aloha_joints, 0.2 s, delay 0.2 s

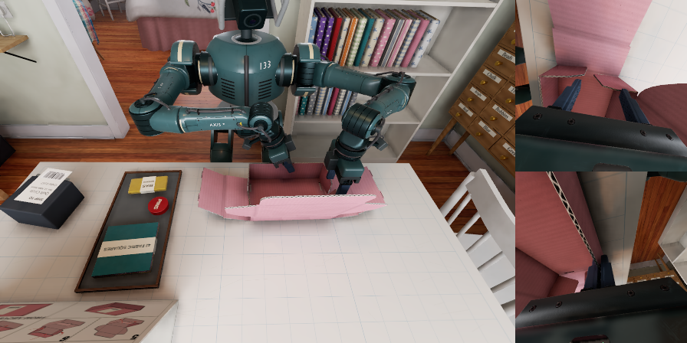R joints 91 9 -84 94 94 -68 -6, 402 136 55, 0 47 -88, -100 -1 0, 3. L joints 101 45 -89 90 97 -98 -45, 505 239 91, 3 0 -100, 100 0 3, 70. Torso joints 266. Base. Camera 902 3 584, -67 4 -74, 3 100 3
[1.767, 0.791, -1.550, 1.565, 1.691, -1.709, -0.785, 0.64, 1.586, 0.157, -1.471, 1.643, 1.640, -1.183, -0.099, 0.02, 0.266, 0.000, 0.000, 0.000]

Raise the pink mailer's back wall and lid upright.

[1.743, 0.842, -1.549, 1.663, 1.696, -1.701, -0.739, 0.63, 1.578, 0.152, -1.480, 1.632, 1.632, -1.179, -0.088, 0.27, 0.265, 0.000, 0.000, 0.000]
